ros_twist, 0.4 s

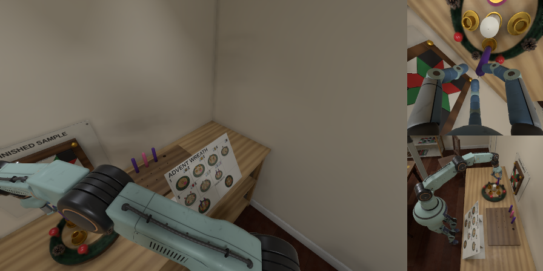R 682 325 204, 33 -6 -94, -29 94 -16, 31, tips 0 -24 146, 20 12 147, -20 12 147. Base. Camera 30 149 782, 56 -57 -60, -71 -70 0

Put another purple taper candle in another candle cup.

twist: {linear: {x: 0.045, y: -0.126, z: 0.046}, angular: {x: 0.00, y: 0.00, z: 0.00}}
gripper: {position: 0.031}
thumb: {thumb_x: 0.000, thumb_y: 0.000, thumb_z: 0.000}
index: {index_x: 0.000, index_y: 0.000, index_z: 0.000}
middle: {middle_x: 0.000, middle_y: 0.000, middle_z: 0.000}
cmd_vel: {linear: {x: 0.000, y: 0.000}, angular: {z: 0.000}}
